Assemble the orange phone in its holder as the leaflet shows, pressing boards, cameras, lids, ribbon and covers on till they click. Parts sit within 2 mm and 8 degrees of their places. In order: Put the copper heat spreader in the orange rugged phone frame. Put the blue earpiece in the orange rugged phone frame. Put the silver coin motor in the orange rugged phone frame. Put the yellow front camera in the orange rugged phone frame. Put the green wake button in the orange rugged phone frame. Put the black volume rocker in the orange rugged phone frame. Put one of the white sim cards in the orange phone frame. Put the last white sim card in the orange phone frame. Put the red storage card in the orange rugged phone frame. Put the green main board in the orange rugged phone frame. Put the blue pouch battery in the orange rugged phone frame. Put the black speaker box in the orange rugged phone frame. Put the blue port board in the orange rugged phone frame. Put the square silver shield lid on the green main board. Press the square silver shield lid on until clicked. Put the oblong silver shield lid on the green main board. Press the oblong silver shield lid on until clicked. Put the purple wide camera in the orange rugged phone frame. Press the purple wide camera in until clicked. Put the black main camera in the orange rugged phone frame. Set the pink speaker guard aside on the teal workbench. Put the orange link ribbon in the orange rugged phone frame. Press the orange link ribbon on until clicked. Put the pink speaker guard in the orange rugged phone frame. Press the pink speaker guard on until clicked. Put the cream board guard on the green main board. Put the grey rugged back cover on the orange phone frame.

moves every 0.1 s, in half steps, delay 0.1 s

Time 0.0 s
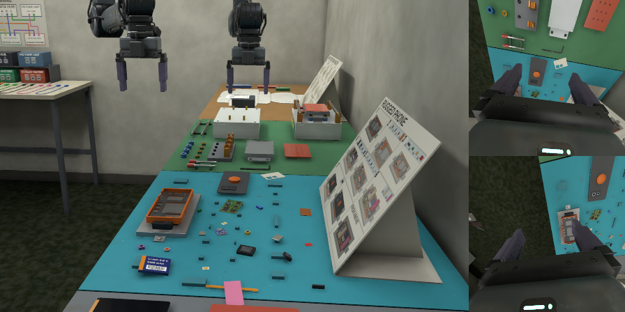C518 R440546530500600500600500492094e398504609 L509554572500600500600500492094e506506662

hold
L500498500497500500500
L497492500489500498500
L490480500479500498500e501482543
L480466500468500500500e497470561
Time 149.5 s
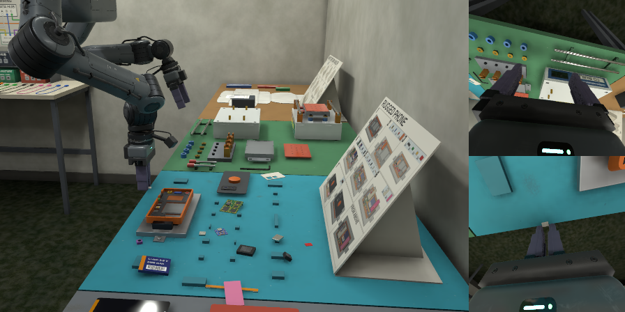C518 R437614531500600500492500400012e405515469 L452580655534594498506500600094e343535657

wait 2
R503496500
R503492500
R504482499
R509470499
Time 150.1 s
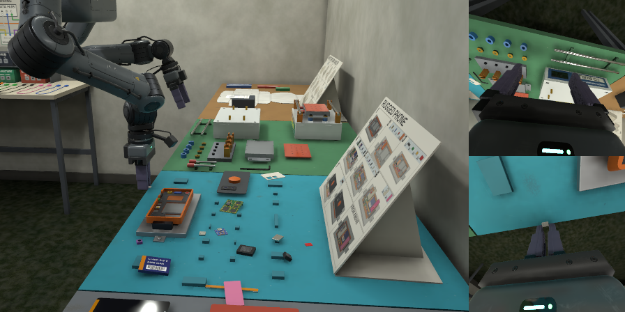C518 R437613531500600500492500400012e405514469 L452580655534594498506500600094e343535657

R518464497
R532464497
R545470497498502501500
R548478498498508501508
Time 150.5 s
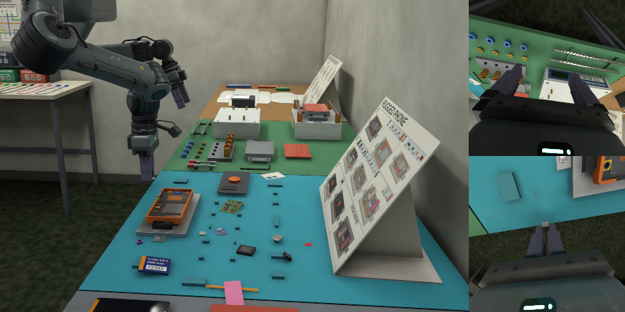C518 R442605531500600500492500400012e409512469 L452580655534594498506500600094e343535657

R539488496500520500500
R525496497500532500500
R510500497500548500500
R503500500500566500500
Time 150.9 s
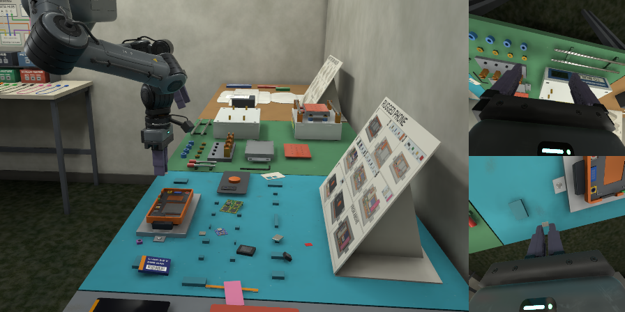C518 R449603530500600500478500402012e412513470 L452580655534594498506500600094e343535657

R500500500500580500500e498502501
R500500500500590500500e504496499
R500500500500596500500
R500500500500600500500
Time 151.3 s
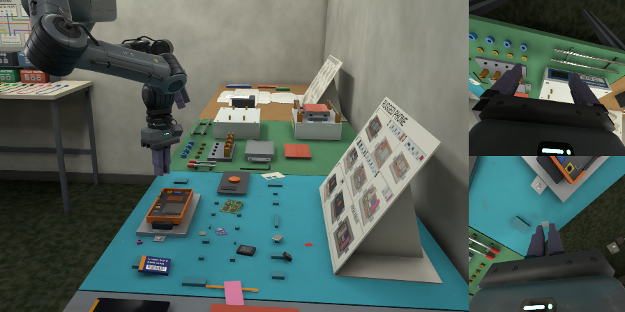C518 R450603530500600500422500438012e411514471 L452580655534594498506500600094e343535657

R498502501500602500500e503498500
R500500500500602500500
R502498499500602500500
R498500501500600500500e501500502
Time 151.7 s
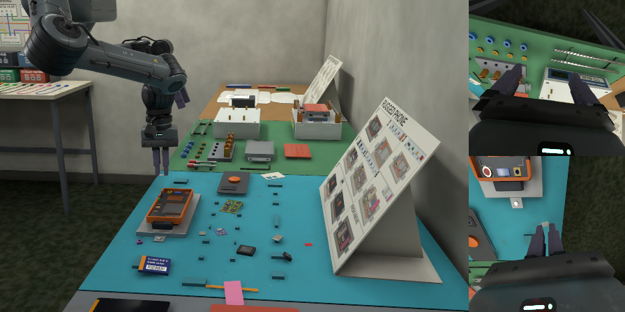C518 R450603530500600500401500510012e411514471 L452580655534594498506500600094e343534657

R498502501500600500500e510492497
R502500499500602500500
R502500499501600502500
R498500501501594502500e503498500
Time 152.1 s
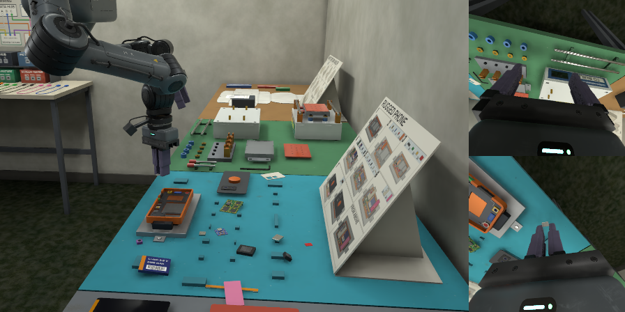C518 R450603530500600500436500576012e411514471 L452580655534594498506500600094e343535657

R500500500500584500500
R502498499500572500500
R497500500500558500500
R500500500500540500500e501500502
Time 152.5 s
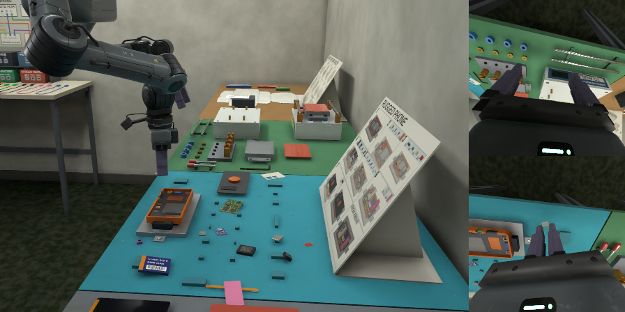C518 R450603530500600500490500600012e411514471 L452580655534594498506500600094e343535657

R500500500500524500500
R500500500500512500500
R500500500500504500500
hold
